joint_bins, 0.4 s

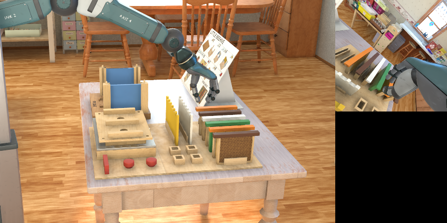R joints 103 66 51 26 0, -100 -755 207, 0 0 -100, -23 -97 0, 18, tips 15 30 124, 24 63 126, 7 63 125. Torso joints 716. Base. Camera -1578 -48 804, 87 -34 -37, -36 -93 2

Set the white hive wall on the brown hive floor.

129 129 127 128 128 50 128 128 128 128 128 128 128 128 128 128 203 129 137
